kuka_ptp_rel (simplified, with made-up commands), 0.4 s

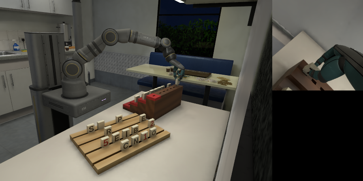R joints -48 44 -9 58 -25 56 60, 543 352 1017, -1 1 -100, 99 -13 -1, 3, tips 13 28 104, 13 50 105, 6 38 52. Torso joints 550. Base. Camera 842 -627 1274, -48 81 -32, 85 52 4

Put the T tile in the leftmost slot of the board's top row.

PTP_REL {A1 -0.01, A2 0.09, A3 -0.04, A4 0.20, A5 -0.04, A6 -0.27, A7 0.12}
GRIP(0.0)
